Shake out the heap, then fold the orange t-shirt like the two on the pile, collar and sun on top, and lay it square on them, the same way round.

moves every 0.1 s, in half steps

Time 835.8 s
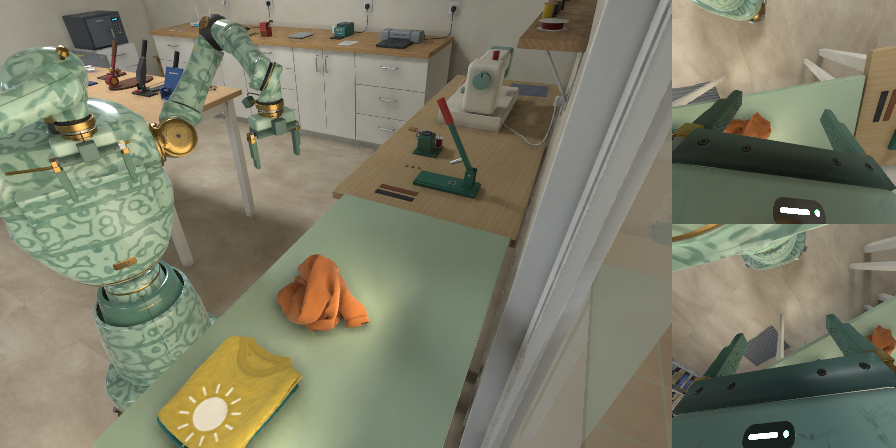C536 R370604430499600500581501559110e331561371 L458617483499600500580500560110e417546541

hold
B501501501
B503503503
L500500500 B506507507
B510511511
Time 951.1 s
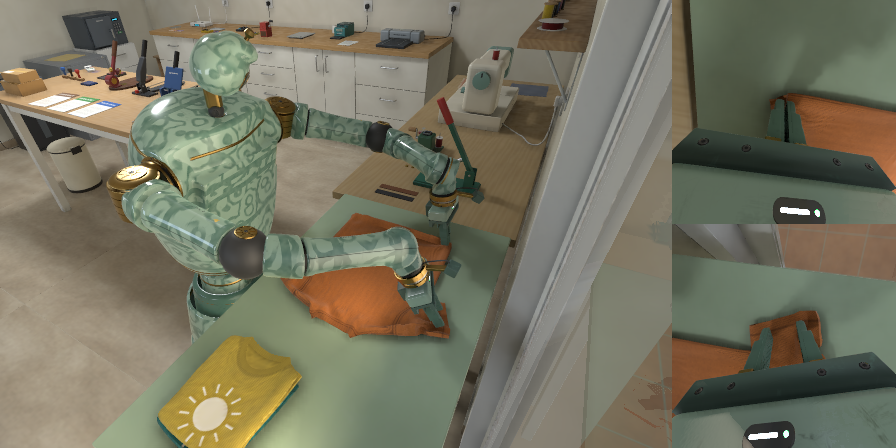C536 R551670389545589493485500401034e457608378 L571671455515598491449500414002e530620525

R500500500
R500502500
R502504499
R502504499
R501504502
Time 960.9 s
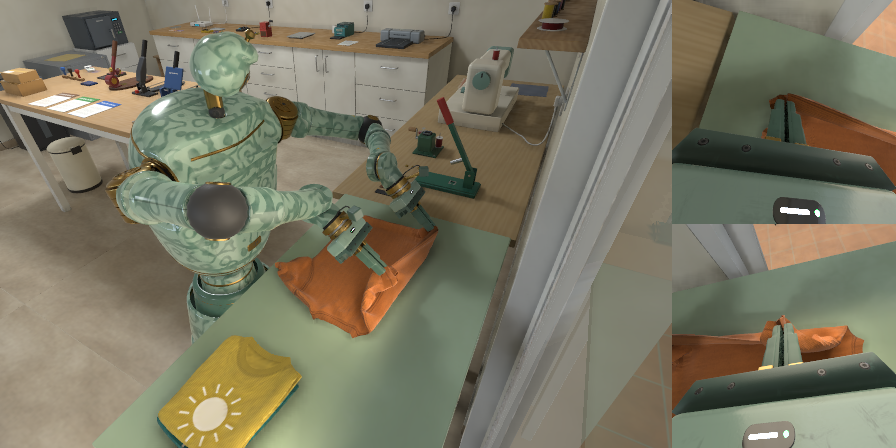C536 R522651407568563462452498412003e451582375 L561662461561570464449500414002e524626553

R462516524495510489500e529444570 L488506507492500486500
R463522521495510489500e532448584 L490508506491500484500
R468528517496510491500e533466592 L491510506491498484500
R470530516496512491500e532480589 L490508506491500484500
R473534513497510493500e529500577 L490512506492500486500
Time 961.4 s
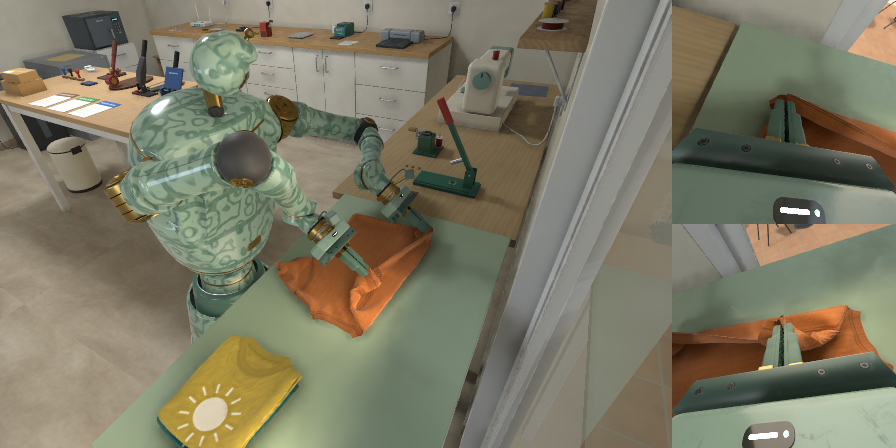C536 R512658413570553452444500417003e460571396 L558665463571557458449500414002e521629558

R480538510498506494500e525510567 L493514505495500489500
R486544508498504496500e524520555 L496516502
R490544506e518522544 L496514502
R493528503e511514526 L498510501
R496508502
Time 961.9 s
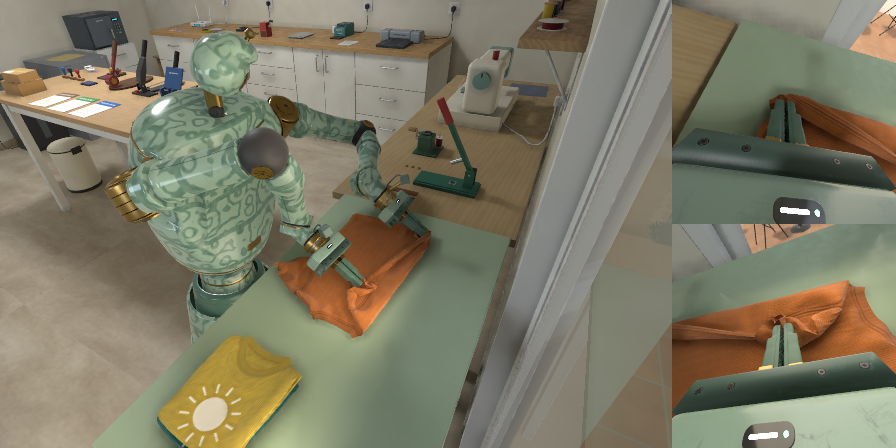C536 R510667414570550450442500419003e465575410 L557668463573554457449500414002e519632559

hold
hold
hold
R502490499501500502500 L496494502497500497500
R504482498 L491490506494500491500
R503482497 L490490506494500490500
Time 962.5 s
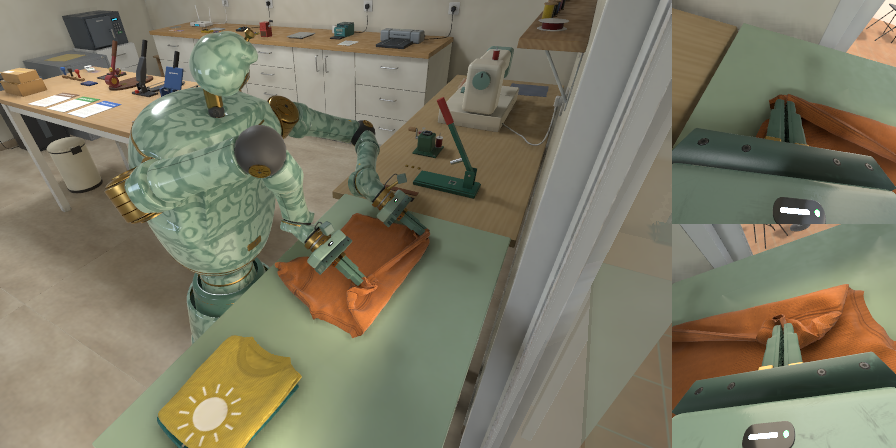C536 R510665414570551450442500419003e464574409 L556667464574550455449499414002e518632560

R505486496 L490492508495500489500
R507492495 L490494506496500491500
R507496495501502502500 L490496506494500491500
R505500496 L488498507494498491500
R505504496500500500500 L487500510496500491500
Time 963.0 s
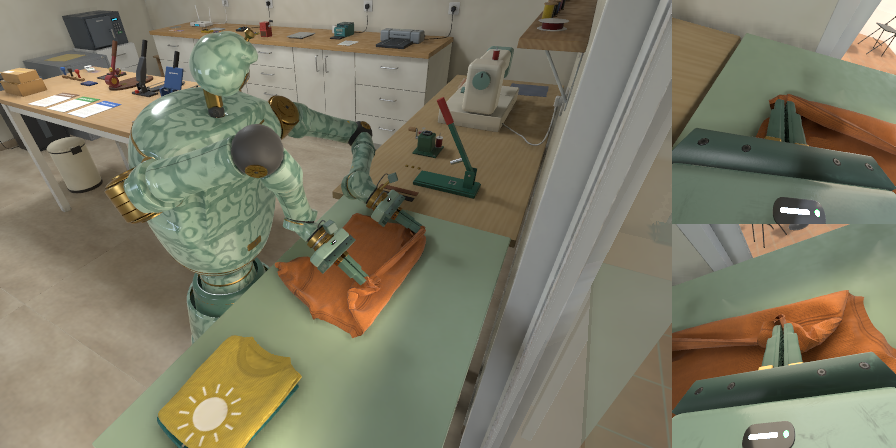C536 R512664413569552450441500419003e463573407 L554666465578542454449499414002e516634563

R507510495 L487502510497500493500
R509512494 L489504509498500494500
R505508496 L491502506498500496500
hold
hold
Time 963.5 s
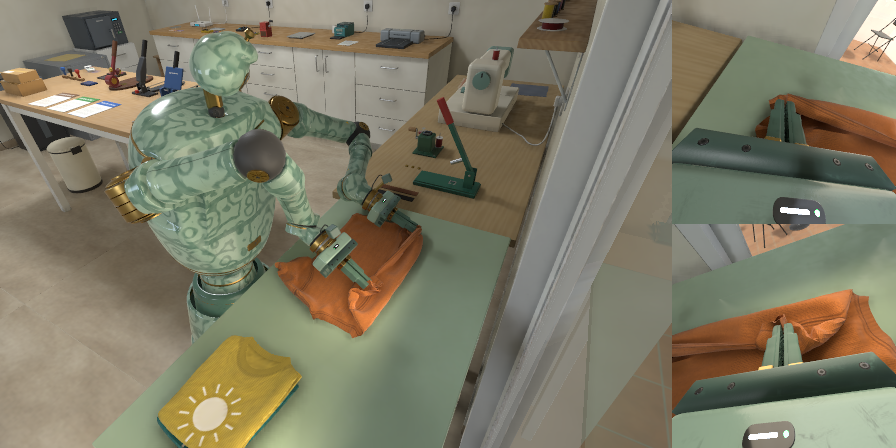C536 R513666412569552450442500419003e464575406 L551667467580538453449500414002e515635565

hold
R491500506 L504500498
R483502511500500500517 L506502498499500498517
R479502513 L501502502
R479502513500500500516 L493502505500498500506
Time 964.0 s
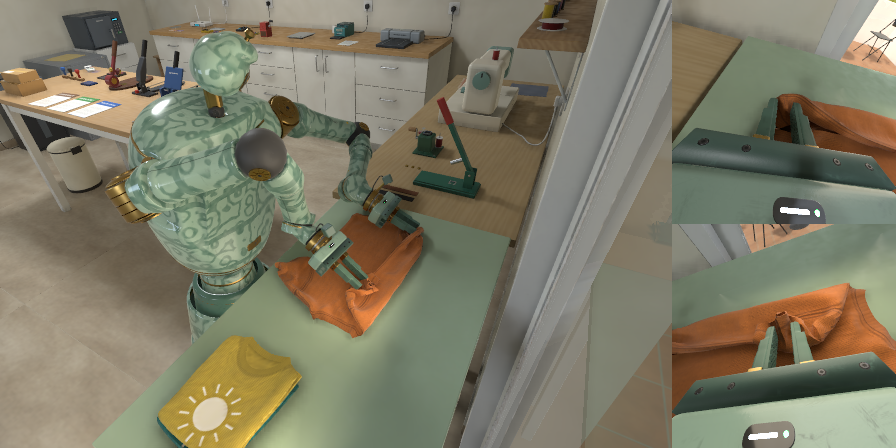C536 R510667414570552450442500419025e464575408 L552667467580537453449500414025e514635564

R481500512 L490500506
R481500512 L487500505500500500500
R479500511 L486500508
R479498511 L484498509
R479498511 L482496509
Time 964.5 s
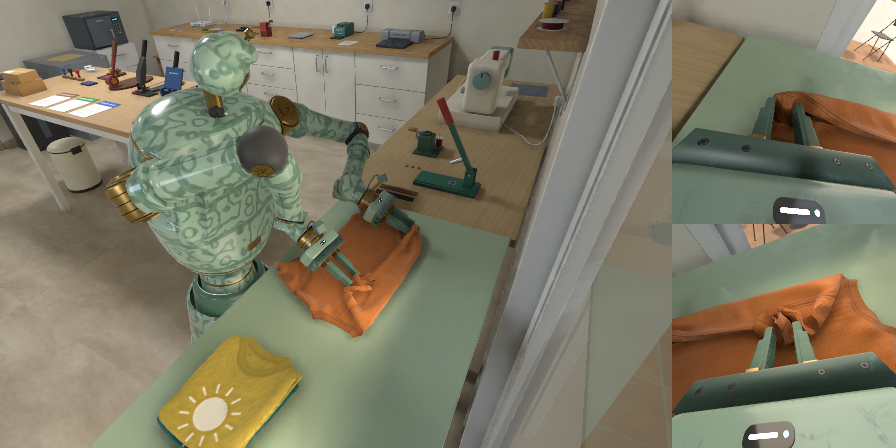C536 R505666417570552450442500419025e465575411 L548667469580537453449500414025e513635566

R480498510500500500503 L482496509500500500503
R479498513e500494517 L484496509
R481496512 L484496509
R488496507 L490498506500500500497
hold
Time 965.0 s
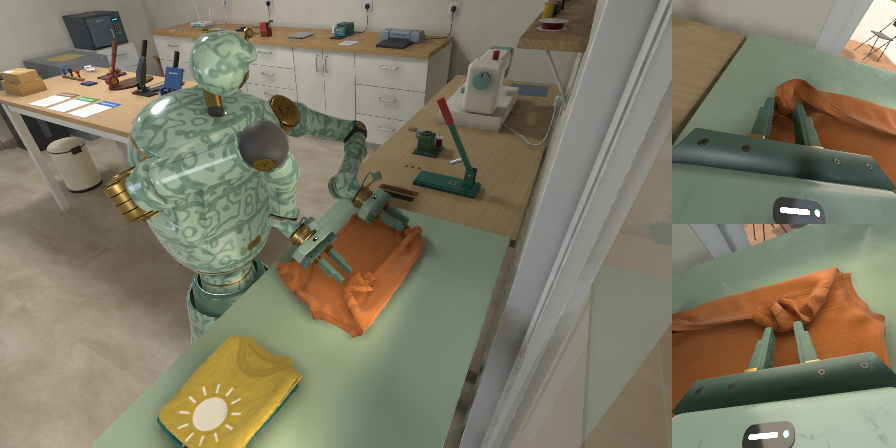C536 R501666420570552450442500419028e465574414 L545667471580537453449500414025e512635568

hold
hold
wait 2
R503484497506494510503 L504484498507496512504
R507468495513488521500 L506470500515494526506
R506462493514486524500 L505464496517494532500
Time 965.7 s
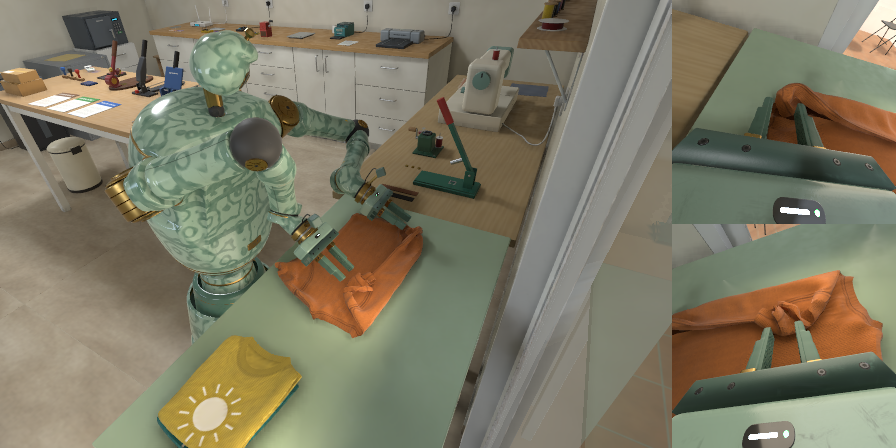C536 R502663419567559456445499416031e461569406 L546664471577547457451500413031e514633566

R507466495514484524500 L506468498517492532500
R507472497514484524500 L504474500515492533500
R506476498514484524503 L504480498515492531500
R506482498506478521500e464480459 L504484498507484527500
R508486499498472516500e473480476 L503488497498474522503
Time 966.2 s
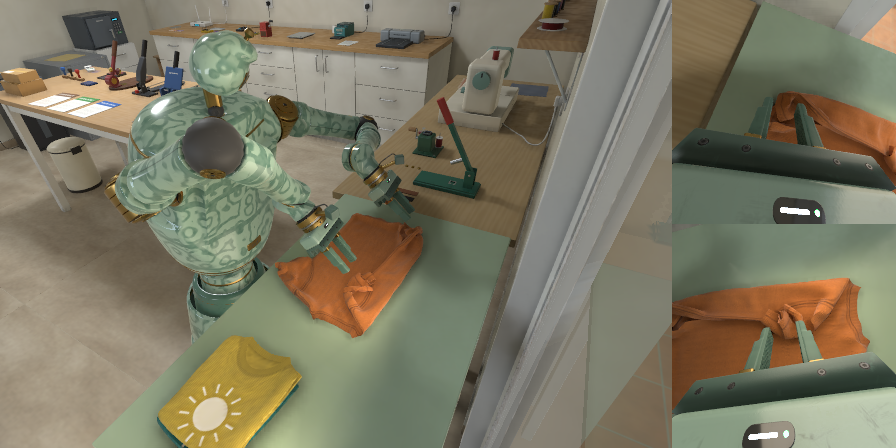C536 R503656418558577474460499408034e450561388 L547657470564571471460499408031e521628558

R508490499495470515500e477484481 L506490498495470519500
R507490497495468515500e479486485 L506490500495470519500
R505492496496468517500 L504490500495470519500
R506490498494470517503 L504488498494468517500
R506490498493470516500e488498486 L506490498494468517500
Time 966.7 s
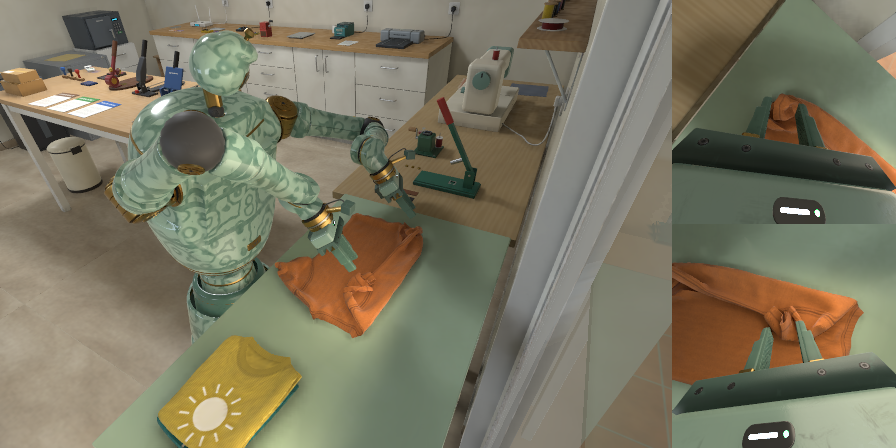C536 R505654418551585486489491401036e444557385 L549654470557581485489489401034e526625549

R506492498495468515500e488508477 L506492498494470517503
R505494496495468515500e491506482 L504492498495470519500
R506492498493468516500 L504492498495470519500
R506492500493468516500 L504490498494468517500
R506494498495468515503 L503492497494468517500
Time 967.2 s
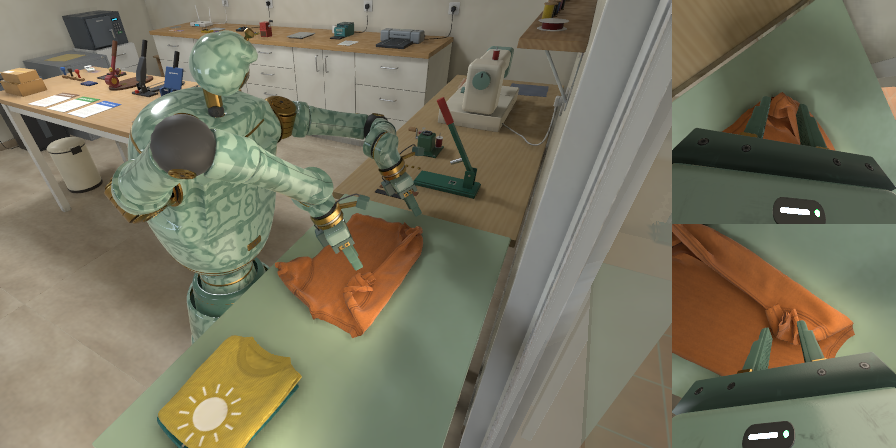C536 R507652417542591495517487402037e442558381 L550652469546589495517485403037e529620542

R503494497495470515500 L503494497494470517500
R503494497493470516500 L503494497494470517503
R504494498494468517500 L501494497494470517500
R503496497496468517500 L503494497494470517500
R503496497495468515500 L502494495495470519500
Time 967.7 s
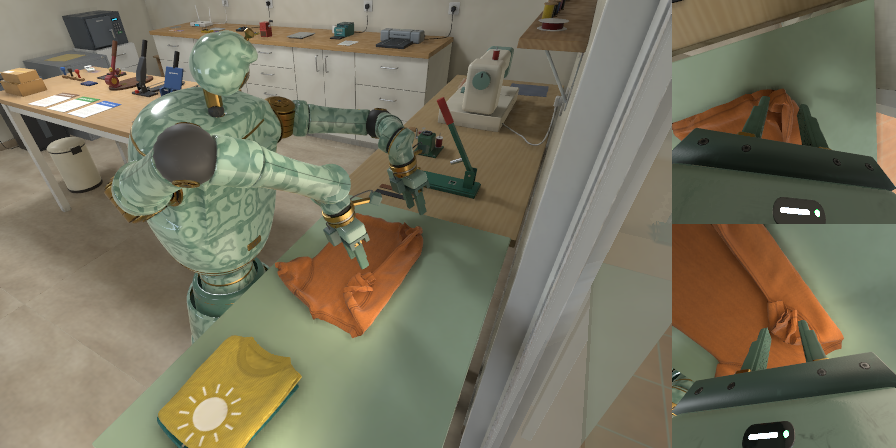C536 R508651416527596501546488412040e443561379 L551651469531595501547486413040e531614538

R503498497493468516503 L500494496495470519500
R501498497493468516500 L501494497494470517500
R501498497493468516500 L501498497492470518503
R503496497493468516500 L500498496492470518500
R503498497493470516500 L500496496494470517500
